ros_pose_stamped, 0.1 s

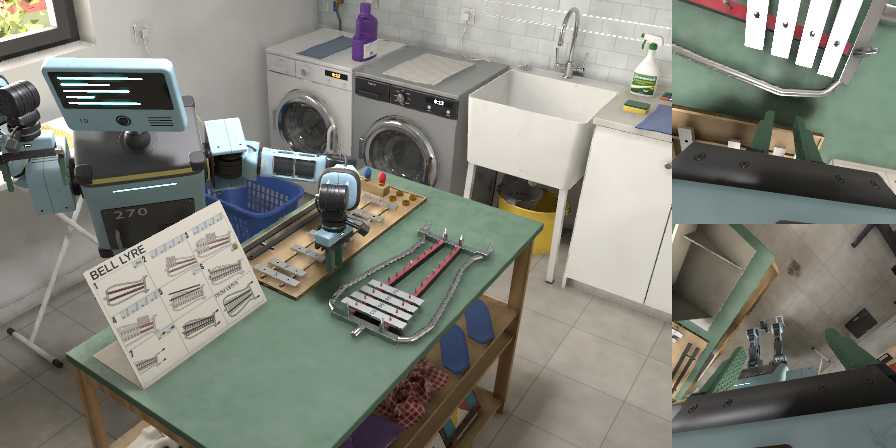R 361 -238 385, 0 0 -100, 0 -100 0, 110. L 470 461 86, 1 1 -100, 60 -80 0, 27. Base. Camera 1956 20 1145, -82 25 -51, 29 96 0
right_pose: {position: {x: 0.3611, y: -0.2377, z: 0.3853}, orientation: {x: 1.000, y: 0.000, z: -0.001, w: 0.000}}
right_gripper: {position: 0.1100}
left_pose: {position: {x: 0.4703, y: 0.4612, z: 0.0858}, orientation: {x: -0.949, y: -0.315, z: -0.004, w: 0.002}}
left_gripper: {position: 0.0272}
base: {forward: 0.0000, left: 0.0000, turn_left: 0.000}

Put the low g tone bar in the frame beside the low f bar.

right_pose: {position: {x: 0.3612, y: -0.2378, z: 0.3853}, orientation: {x: 1.000, y: 0.000, z: -0.001, w: 0.001}}
left_pose: {position: {x: 0.4426, y: 0.4174, z: 0.0858}, orientation: {x: -0.949, y: -0.315, z: 0.000, w: -0.001}}
